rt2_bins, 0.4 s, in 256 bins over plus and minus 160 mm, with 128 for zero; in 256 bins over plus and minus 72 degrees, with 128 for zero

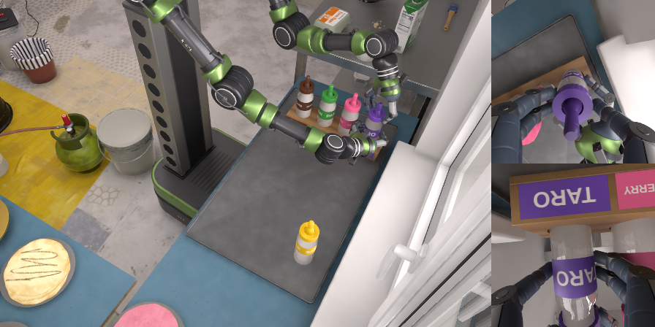R 685 107 100, -7 94 -34, -100 -7 0, 47, tips 0 -31 145, 12 33 147, -12 33 146. L 684 113 176, 0 0 -100, 90 -44 0, 48, tips 0 33 146, 12 -32 146, -12 -32 146. Base. Camera 892 -894 1137, -36 49 -79, 81 59 -1

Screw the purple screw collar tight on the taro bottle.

0 128 128 128 128 128 128 190 128 128 128 128 128 128 128 128 128 129 129 127 128 128 51 197 128 110 122 128 141 125 128 142 125 128 128 128
